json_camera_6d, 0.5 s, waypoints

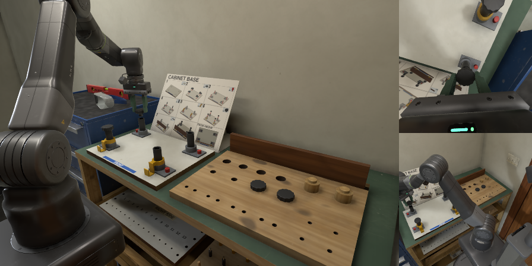R -266 -105 1091, 4 93 38, -96 -7 27, 43. Base. Camera 443, -4 -93 -37
{"arm": {"position": [-0.266, -0.105, 1.091], "rotation": [-0.276, 0.372, -0.886, -0.960, -0.071, 0.270], "gripper": 0.043}, "base": [0.000, 0.000, 0.000]}

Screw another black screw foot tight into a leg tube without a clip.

{"arm": {"position": [-0.266, -0.088, 1.098], "rotation": [-0.387, 0.359, -0.849, -0.921, -0.113, 0.372], "gripper": 0.041}, "base": [0.000, 0.000, 0.000]}
